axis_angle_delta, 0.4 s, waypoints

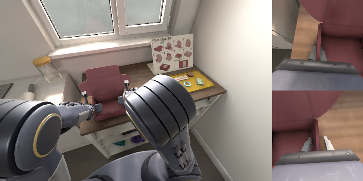R 482 -95 803, 62 0 -79, 0 -100 -1, 42. L 479 114 786, 60 -1 -80, -2 -100 0, 9. Base. Head -18 47. Camera 47 -24 1356, 65 -21 -73, -31 -95 0

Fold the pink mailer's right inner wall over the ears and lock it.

right position: 0.0 0.0 -0.1; rotation: -0.75 -0.52 -0.40 0.4; gripper: 0.8
left position: 0.0 -0.1 -0.2; rotation: -0.29 -0.95 -0.13 0.9; gripper: 0.8
base: 0.0 0.0 0.0
head: 0.1 0.0
